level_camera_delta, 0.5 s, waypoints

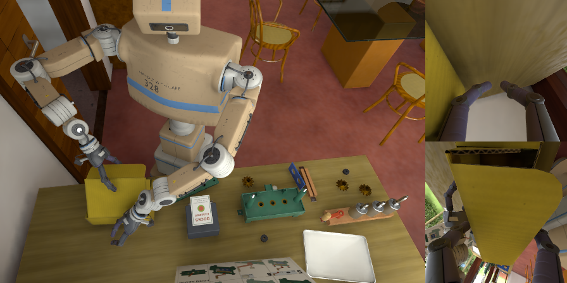R -314 895 434, 43 83 -34, -4 40 92, 111, tips 0 -55 146, 0 73 147. L -315 1002 244, -63 69 -36, 27 -24 -93, 15, tips 0 16 146, 0 -16 147. Base. Camera 1047, 4 82 56, 100 -5 0

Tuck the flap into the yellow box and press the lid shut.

R500461504537500501494t500500501i500488504 L500500500500500500501t500500500i500500499 B500500500
